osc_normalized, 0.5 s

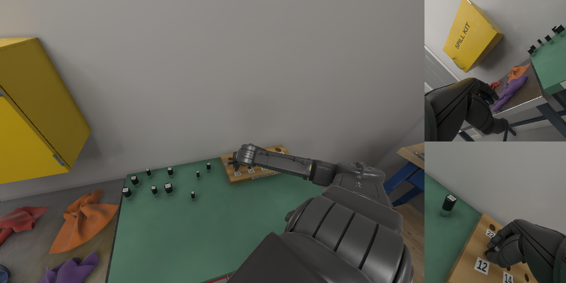R 435 -471 879, 1 -3 -100, 81 -59 3, 6, tips 12 29 105, 20 46 106, 5 49 106, -8 36 47, -18 36 42. L 264 259 900, 50 0 -87, -87 0 -50, 39, tips 13 -14 105, 18 -66 105, 3 -65 105, -11 -65 102, -23 -67 92. Base. Head -40 40. Camera 116 -55 1463, 59 -49 -64, -64 -77 0

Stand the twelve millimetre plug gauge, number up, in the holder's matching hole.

[0.000, 0.000, 0.000, 0.000, 0.000, 0.000, 0.40, -0.001, -0.061, 0.002, 0.001, 0.078, 0.001, 0.000, 0.065, 0.002, 0.000, -0.007, 0.007, 0.004, -0.019, 0.013, 0.000, 0.000, 0.000, 0.000, 0.000, 0.000, 0.03, 0.000, 0.000, 0.000, 0.000, 0.000, 0.000, 0.000, 0.000, 0.000, 0.000, 0.000, 0.000, 0.000, 0.000, 0.000, 0.000, 0.000, 0.000, 0.000, 0.000]
